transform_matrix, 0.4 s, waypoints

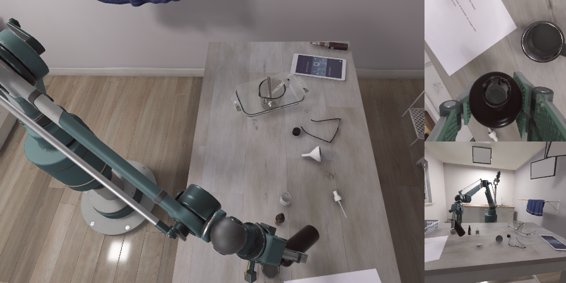R 284 -1103 979, 40 -46 -80, -14 83 -54, 54. Camera 80 -1075 1891, 32 40 -86, 68 -73 -9
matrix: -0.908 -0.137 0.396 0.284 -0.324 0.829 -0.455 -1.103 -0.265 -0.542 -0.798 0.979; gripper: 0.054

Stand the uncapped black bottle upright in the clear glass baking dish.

matrix: -0.900 -0.323 0.293 0.295 -0.428 0.784 -0.450 -1.081 -0.084 -0.530 -0.844 1.070; gripper: 0.053
